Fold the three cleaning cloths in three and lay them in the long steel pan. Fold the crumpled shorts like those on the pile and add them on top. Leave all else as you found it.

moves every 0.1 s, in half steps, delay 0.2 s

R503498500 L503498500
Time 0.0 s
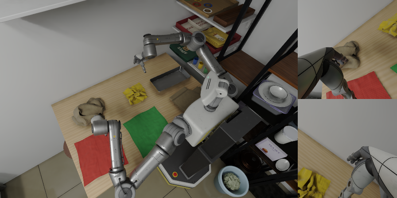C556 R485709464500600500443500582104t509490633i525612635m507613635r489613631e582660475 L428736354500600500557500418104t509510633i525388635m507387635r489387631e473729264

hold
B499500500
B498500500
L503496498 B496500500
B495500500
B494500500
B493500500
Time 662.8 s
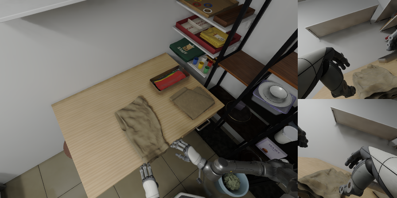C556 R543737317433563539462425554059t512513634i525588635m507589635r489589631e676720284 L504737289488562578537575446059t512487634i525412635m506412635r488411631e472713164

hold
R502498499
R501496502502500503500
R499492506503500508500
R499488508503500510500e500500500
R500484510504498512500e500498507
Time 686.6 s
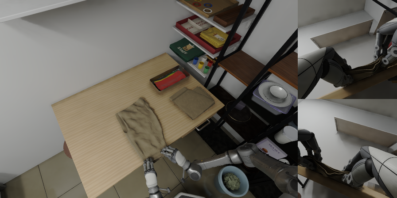C556 R528764321423544547473412538000t516539635i526554636m507556636r489552632e644720305 L504765307482535592521592469000t517461635i526445635m508444637r488448632e485724191

Rt504533486 Lt504466486
R502492499t504533486e496490505 L502490499t504466485e496492505
R502478499t504533486e496476505 L502476499t504467485i494515493e496476505
R502460499t504533486e498462504 L502460499t504467486e498462504
R503448498t504533486e502454503 L500448497t504467486i496517493e497454500
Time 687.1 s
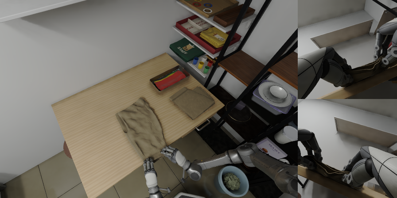C556 R528763321423544547473412538000t516539635i526554636m507556636r489552632e644719306 L505764307482535592521592469000t517460635i526444636m507444638r488448632e484723191

R502444496t504533486e502452503 L500444497t504467485i500518492e496454498
R500448497t504533486e501454502 L500448497t504467485e497454500
R502460499t504533486e494458499 L500462497t504466485e504458505
R502478499t504533486e493470498 L502478499t504467485e506470508
Rt504533486 Lt504467485
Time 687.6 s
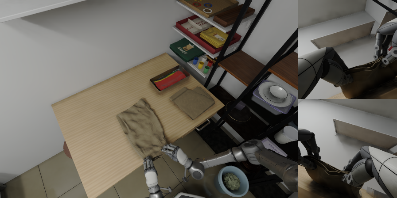C556 R528751321423544547473412538000t516539635i526554636m507555636r489552632e645708306 L505752307482535592521592468000t517460635i518443636m507445637r488448632e483712190

Rt504533486 Lt504467485
Rt504533486 Lt504467485
Rt504533486 Lt504467485
Rt504533486 Lt504467485
Rt504533486 L500498497t504467485
R505498494t504533486 L502496493499500498500t504467485
R509496488497500500500t504533486 L508494487495500496500t504467485
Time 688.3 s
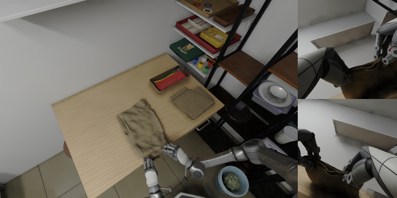C556 R528749321423544547473412538000t516539635i526554636m507555636r489552632e644705306 L505750307482535592521592469000t517460635i518444636m507445637r488448632e484709191

R514492482496500498500t504533486 L512490479492500496500t504466485
R518490477496500498500t504533486 L514488472491500494500t504466486
R520488473495500496500t504533486 L517484470490498493500t504466485
R520486473495502496500t504533486 L515482469488498491500t504466485
R521484475495502496500t504533486 L516480468490500493500t504466485
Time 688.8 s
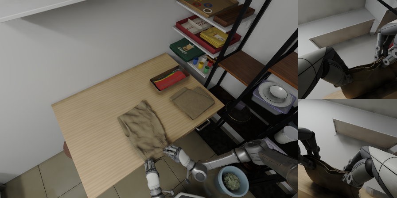C556 R531748318424546546472413541000t516539635i526554636m507555636r489552632e647705305 L507748303483542589525589463000t517460635i518444636m507445637r488448632e483708186

R521482475498500497500t504533486 L516478471491500494500t504466485
R519480476498500497500t504533486 L514478472491500494500t504466485
R521480477495500496500t504533486 L513478473494500495500t504466485
R521476477495500496500t504533486 L513474473495500496500t504466485
R519472479495500496500t504533486 L514470475495498496500t504466485
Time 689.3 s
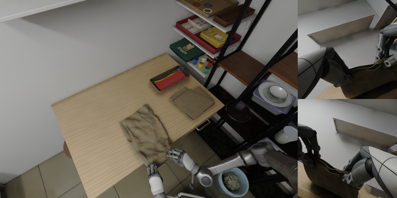C556 R535744311426551544469416545000t517539635i526554636m507556636r489552632e654704303 L511744296486551585531584455000t517460635i518444636m507445637r488448632e482707176

R519470479495500496500t504533486 L514468475495498496500t504466485
R517468480495500496500t504533486 L514468475496500498500t504466485
R516464481496500498500t504533486e518492501 L511466477496500498500t504466485
R514464482496500498500t504533486e517490503 L510466480498500497500t504466485
R514464485496500498500t504533486e517492503 L510464483498500497500t504466485
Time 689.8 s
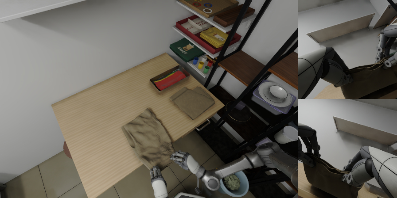C556 R539737305428555541466420549000t517539635i526554636m507556636r489552632e661703301 L516737290487556582533580451000t517460635i518444636m507445637r488448632e483707169

R512464486498500497500t504533486e517494500 L508464484496500498500t504466485
R512462489498500497500t504533486e513494501 L507464485496500498500t504466485
R510462490496500498500t504533486e511492502 L506462488498500497500t504466485
R508462491496500498500t504533486e511492502 L504462489498500497500t504466485
R508462494t504533486e508494501 L503460490t504466485
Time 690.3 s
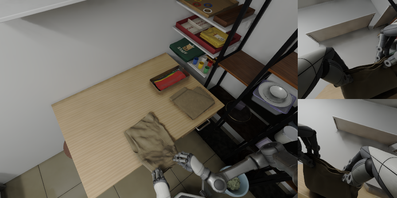C556 R542728302429559539464422552000t517539635i526554636m507556636r489552632e665701301 L518728286489559580535578448000t517460635i518444636m507445637r488448632e482706163

R508462494499502498500t504533486e507494502 L503462490497498500500t504466485
R506464495499502498500t504533486e505496504 L501464492497498500500t504466485
R505470496499500498500t504533486 L501470494499500498500t504466485
R504476499499500498500t504533486 L501476494t504466485
R504484499t504533486 L499486496t504466485
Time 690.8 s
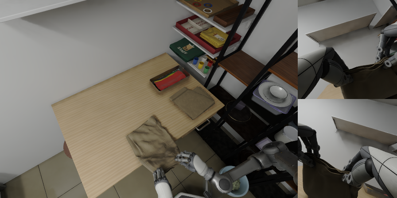C556 R543720300430561538463424554000t517539635i526554636m507556636r489552632e667700302 L519720285490561578537576446000t517460635i518444636m507445637r488448632e482705161

Rt504533486 Lt504466485
Rt504533486 L499496498t504466485
Rt504533486 Lt504466485
Rt504533486 L499498498t504466485
Rt504533486 Lt504466485
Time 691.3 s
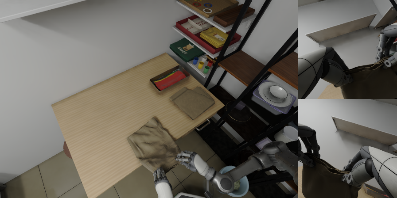C556 R543717300430562537463425555000t517539635i526554636m507556636r489552632e667700302 L519717285491561578537575446000t517460635i518444636m507445637r488448632e482705161

Rt504533486 Lt504466485
R503498500t504533486 Lt504466485
R503490500t504533486e500490503 L498490497t504466485e495490504
R503474500t504533486e500474503 L498474497t504466485e495474504
R504460499t504533486e501460502 L500460497t504466485e497460502
R504454499t504533486e501454502 L500454497t504466485e498456501
R504458499t504533486e501454502 L500458497t504466485e500456500
R503470500t504533486e501466502 L498470497t504466485e500468500
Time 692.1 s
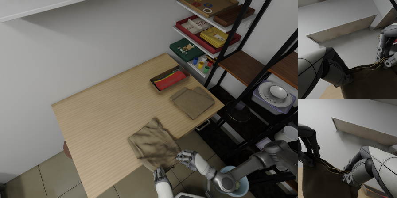C556 R543712300430562537463425555000t517539635i526554636m507556636r489552632e667696302 L519712285491561579537575446000t517460635i518444636m507445637r488448632e482700161

Rt504533486 Lt504466485e498486501
Rt504533486 Lt504466485
Rt504533486 Lt504466485
Rt504533486 Lt504466485
Rt504533486 Lt504466485
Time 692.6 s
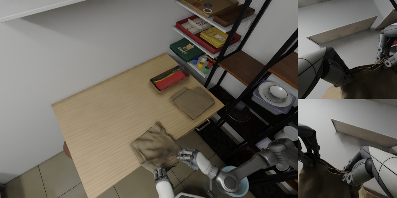C556 R543706300430562537463425555000t517539635i526554636m507556636r489552632e667689302 L519706285491561578537575446000t517460635i518444636m507445637r488448632e482694161

Rt504533486 Lt504466485
R504498499t504533486 L499498496t504466485
R506498495t504533486 L501500492t504466485
R507498490t504533486 L502500486500498500500t504466485
R510498483t504533486 L503498480t504466485
R510498480t504533486 L505498476t504466485
R512498479t504533486 L505498476t504466485
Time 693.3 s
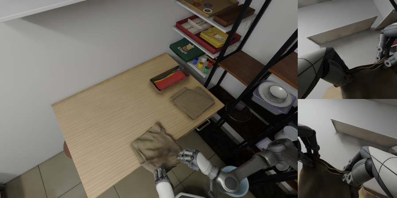C556 R543706299430562537463425555000t517539635i526554636m507556636r489552632e667690301 L520706284490561578537575446000t517460635i518444636m507445637r488448632e482694160

R511498482t504533486 L503498478t504466485
R509498486t504533486 L504498482498498501500t504466485
R507500490t504533486 L502498486t504466485
Rt504533486m498489495 Lt504466485
Rt504533486 L496500495500500500500t504466485
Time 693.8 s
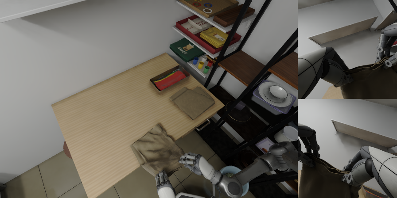C556 R545706294430562537463425555000t517539635i526554636m507556636r489552632e669691298 L521706279490562578538575446000t517460635i518444636m507445637r488448632e483694156

Rt504533486 L498500497t504466485
Rt504533486m500489494 Lt504466485
Rt504533486 L498498497t504466485
Rt504533486 Lt504466485
Rt504533486 Lt504466485
Rt504533486 Lt504466485
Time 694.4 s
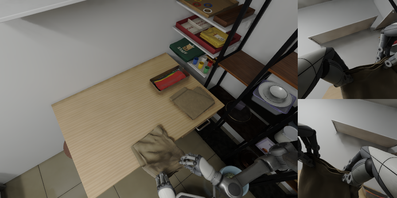C556 R545706293430562537463425555000t517539635i526554636m506555636r489552632e669692298 L521706278490562578538575445000t517460635i518444636m507445637r488448632e483693156

Rt504533486 Lt504466485
Rt504533486 Lt504466485
Rt504533486 Lt504466485
Rt504533486 Lt504466485
R499496506499500498500t504533486 L494498502499498498500t504466485
R494496512498500497500t504533486 L489498508496498498500t504466485
R487496519495498496500t504533486e488492521 L483498517495498496500t504466485e490498517
R480498527492498493500t504533486e483490527 L479498523492498496500t504466485e488498524
R477498532491498492500t504533486e480490527 L476496528491496494500t504466485e489500528
R473496535491500492500t504533486e477490527 L474496532488496494500t504466485
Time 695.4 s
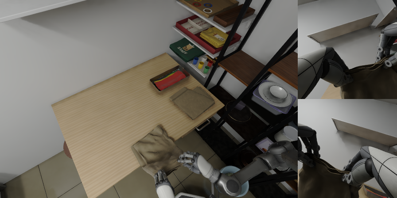C556 R543706296431564534460428556000t517539635i526554636m506555636r489552632e667691300 L519706281491564576540572443000t517460635i518444636m507445637r488448632e483694157

R473494535488500491500t504533486e476490528 L474496532487496492500t504466485
R473496535488498491500t504533486e477488529 L474498532488498491500t504466485
R474498536488498491500t504533486e475488531 L472498533488498491500t504466485
R474498536488500491500t504533486e473488530 L470498534487498492500t504466485
R474500536488500491500t504533486e471486531 L472500536487498492500t504466485
